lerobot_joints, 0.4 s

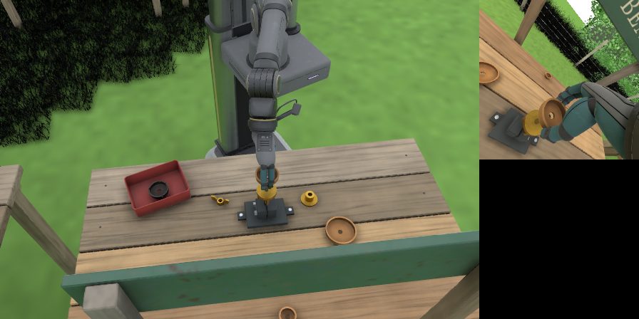R joints 18 30 -19 84 20 31 -15, 543 -286 983, 0 -1 -100, 86 -51 0, 49, tips 13 8 105, 20 69 105, 6 69 105. Torso joints 526. Camera 1015 -580 1740, -56 27 -78, 46 89 -3
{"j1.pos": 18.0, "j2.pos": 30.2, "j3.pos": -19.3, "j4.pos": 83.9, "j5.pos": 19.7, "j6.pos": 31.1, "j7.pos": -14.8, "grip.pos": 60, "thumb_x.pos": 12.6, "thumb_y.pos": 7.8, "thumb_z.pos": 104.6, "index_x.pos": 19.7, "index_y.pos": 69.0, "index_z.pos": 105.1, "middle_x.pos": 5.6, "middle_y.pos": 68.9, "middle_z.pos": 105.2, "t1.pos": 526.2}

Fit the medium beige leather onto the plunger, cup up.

{"j1.pos": 18.6, "j2.pos": 31.4, "j3.pos": -18.3, "j4.pos": 85.3, "j5.pos": 20.6, "j6.pos": 28.4, "j7.pos": -15.8, "grip.pos": 42, "thumb_x.pos": 12.9, "thumb_y.pos": 20.0, "thumb_z.pos": 103.7, "index_x.pos": 19.1, "index_y.pos": 62.2, "index_z.pos": 104.5, "middle_x.pos": 5.5, "middle_y.pos": 62.9, "middle_z.pos": 104.2, "t1.pos": 526.2}
